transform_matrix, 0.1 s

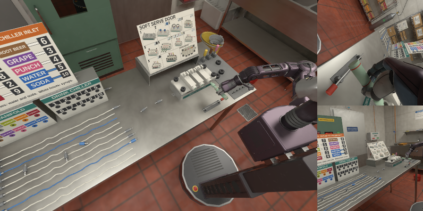R 400 -23 923, 35 9 -93, -25 97 -1, 18, tips 12 23 104, 20 54 105, 5 54 105, -8 36 47, -18 35 43. Base. Camera -32 552 1703, 48 -18 -86, -29 -96 4
matrix: -0.902 -0.254 0.348 0.400 -0.238 0.967 0.086 -0.023 -0.359 -0.005 -0.933 0.923; gripper: 0.018; thumb: 0.012 0.023 0.104; index: 0.020 0.054 0.105; middle: 0.005 0.054 0.105; ring: -0.008 0.036 0.047; little: -0.018 0.035 0.043
base: 0.000 0.000 0.000

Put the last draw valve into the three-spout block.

matrix: -0.902 -0.254 0.349 0.402 -0.238 0.967 0.089 -0.022 -0.360 -0.002 -0.933 0.923; gripper: 0.004; thumb: 0.015 0.040 0.099; index: 0.018 0.043 0.102; middle: 0.004 0.046 0.102; ring: -0.008 0.035 0.048
